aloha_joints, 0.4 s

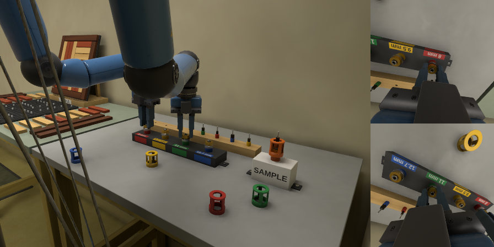R joints -26 12 83 0 -96 168, 469 -26 919, 0 0 -100, -61 79 1, 24. L joints -9 6 92 0 -98 -168, 468 154 919, 0 0 -100, -4 100 0, 24. Torso joints 830. Base. Camera -167 -515 1203, 76 58 -30, 61 -79 0
[-0.156, 0.103, 1.602, 0.003, -1.706, -2.941, 0.25, -0.451, 0.216, 1.456, 0.006, -1.673, 2.933, 0.25, 0.830, 0.000, 0.000, 0.000]

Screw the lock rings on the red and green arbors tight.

[-0.156, 0.103, 1.599, 0.003, -1.703, -2.933, 0.41, -0.455, 0.213, 1.459, -0.002, -1.670, 2.936, 0.41, 0.830, 0.000, 0.000, 0.000]
